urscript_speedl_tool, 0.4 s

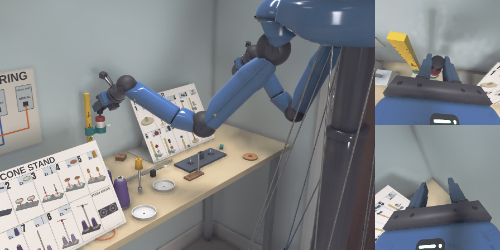R 265 484 2028, -16 57 81, 98 0 20, 52. L -353 536 1600, -59 57 57, 70 3 71, 29. Base. Camera 822, 0 36 93, 100 -1 0

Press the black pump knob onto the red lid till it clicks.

speedl(in_tool([0.000, 0.000, 0.000, 0.00, 0.00, 0.00]), a=5) # right
rq_move(115) # right
speedl(in_tool([-0.015, -0.001, 0.010, 0.00, 0.00, 0.00]), a=5) # left
rq_move(254) # left
set_base([0.000, 0.000, 0.000])
